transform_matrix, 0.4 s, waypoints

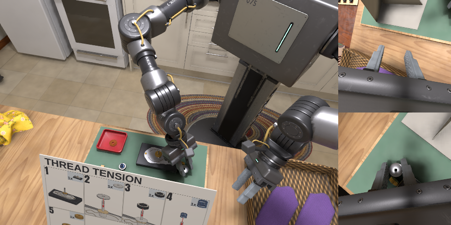R 539 96 853, 4 50 -87, 100 -7 0, 27. L 516 265 956, 65 0 -76, -63 -56 -54, 44. Base. Camera 805 229 1540, -45 -41 -79, -72 69 6
right matrix: 0.054 0.998 0.037 0.539 0.865 -0.066 0.498 0.096 0.499 0.005 -0.867 0.853; gripper: 0.027
left matrix: 0.428 -0.632 0.645 0.516 -0.830 -0.558 0.004 0.265 0.358 -0.537 -0.764 0.956; gripper: 0.044
base: 0.000 0.000 0.000

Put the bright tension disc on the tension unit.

right matrix: 0.058 0.998 0.039 0.553 0.861 -0.069 0.504 0.052 0.505 0.004 -0.863 0.916; gripper: 0.022
left matrix: 0.431 -0.632 0.645 0.516 -0.828 -0.561 0.004 0.264 0.359 -0.535 -0.764 0.957
